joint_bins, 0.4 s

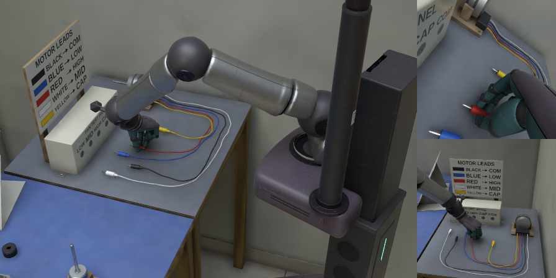R joints -40 63 -27 80 -17 49 116, 597 100 16, 4 1 -100, 20 -98 0, 8, tips 15 32 125, 24 55 126, 6 55 126, -10 40 66, -21 39 59. Torso joints 691. Base. Camera -471 1088 1157, 50 -61 -62, -78 -62 -1

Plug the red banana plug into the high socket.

128 128 128 128 128 128 128 0 129 144 121 127 121 125 127 121 124 128 128 125 129 128 126 128 128 128 128
